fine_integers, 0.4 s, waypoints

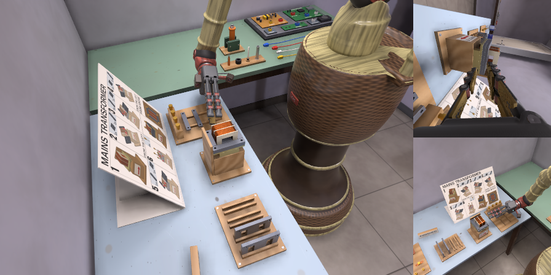R 549 117 130, 13 97 -19, -18 21 96, 25. Base. Camera 670 705 680, -11 -67 -73, -97 22 -6
54870,11737,13009,-904,22639,18509,2480,0,0,0

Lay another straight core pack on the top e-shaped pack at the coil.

56061,9731,12030,-7341,25531,14229,2480,8,-11,-2
